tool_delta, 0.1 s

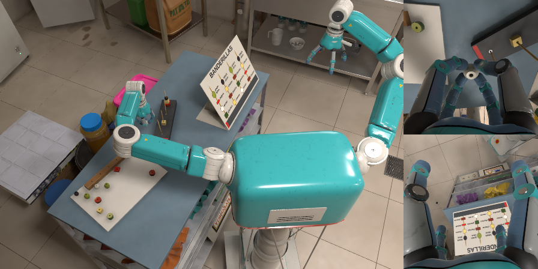R 457 877 1063, 0 100 0, -100 0 -3, 126, tips 0 -73 123, 72 0 123, 0 72 123, -72 0 123. L -320 1152 1004, 1 100 1, -17 -1 99, 17, tips 0 15 123, 15 0 123, 0 -15 123, -16 0 123. Base. Camera 1313, -4 78 62, 100 5 0

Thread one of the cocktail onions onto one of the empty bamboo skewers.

R500500501500500500500 L470544491500500500485t500490495i484500491m500515492r515500492 B500500500
